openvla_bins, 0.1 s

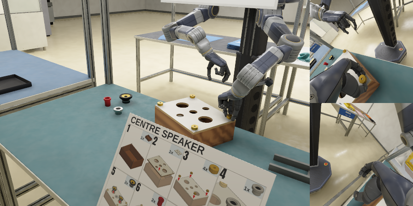R 307 -122 1338, -1 91 41, 97 11 -23, 50, tips 14 14 124, 23 79 125, 6 80 125, -10 40 66, -22 39 59. L 313 52 1115, 0 91 40, 25 39 -89, 25, tips 15 -26 124, 24 -65 126, 7 -67 126, -11 -43 56, -22 -42 51. Base. Camera 1433, 1 -91 -41

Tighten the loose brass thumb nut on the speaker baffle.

128 128 128 128 128 128 135 128 128 128 128 128 128 128 128 128 128 128 128 128 128 128 128 128 128 129 91 113 72 128 128 128 128 127 129 128 128 128 128 128 128 128 128 128 128 128 128
